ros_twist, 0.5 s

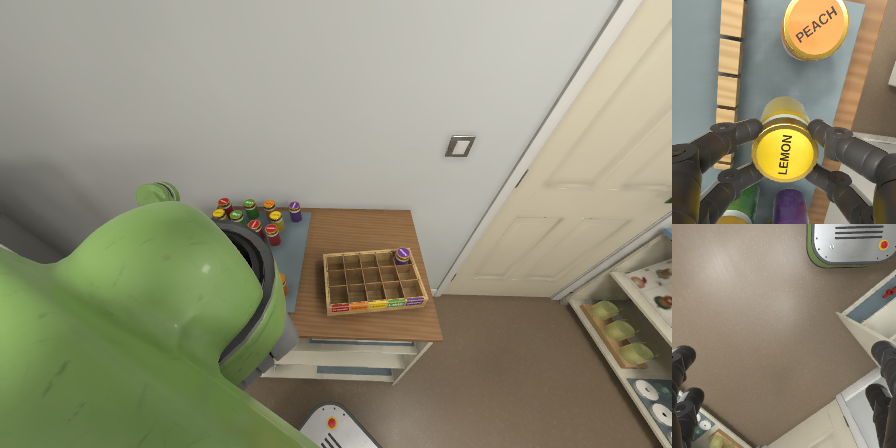R 379 -368 1066, 0 0 -100, 0 100 0, 126, tips 18 -74 147, 18 74 147, -18 74 147, -18 -74 147. L 141 743 985, 0 1 -100, -73 68 0, 32, tips 19 24 146, 18 -23 146, -18 -22 146, -18 24 146. Base. Head 42 47. Camera 91 57 1667, 51 45 -73, 67 -74 0

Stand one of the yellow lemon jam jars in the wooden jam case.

right_twist: {linear: {x: 0.001, y: -0.001, z: 0.000}, angular: {x: 0.00, y: 0.00, z: 0.00}}
right_gripper: {position: 0.126}
right_thumb: {thumb_x: 0.000, thumb_y: 0.000, thumb_z: 0.000}
right_index: {index_x: 0.000, index_y: 0.000, index_z: 0.000}
right_middle: {middle_x: 0.000, middle_y: 0.000, middle_z: 0.000}
right_ring: {ring_x: 0.000, ring_y: 0.000, ring_z: 0.000}
left_twist: {linear: {x: 0.152, y: -0.144, z: 0.073}, angular: {x: 0.00, y: 0.00, z: 0.00}}
left_gripper: {position: 0.017}
left_thumb: {thumb_x: 0.000, thumb_y: -0.006, thumb_z: -0.003}
left_index: {index_x: 0.000, index_y: 0.009, index_z: -0.005}
left_middle: {middle_x: 0.000, middle_y: 0.008, middle_z: -0.006}
left_ring: {ring_x: 0.000, ring_y: -0.009, ring_z: -0.004}
cmd_vel: {linear: {x: 0.000, y: 0.000}, angular: {z: 0.000}}
head: {pan: 0.00, tilt: 0.00}
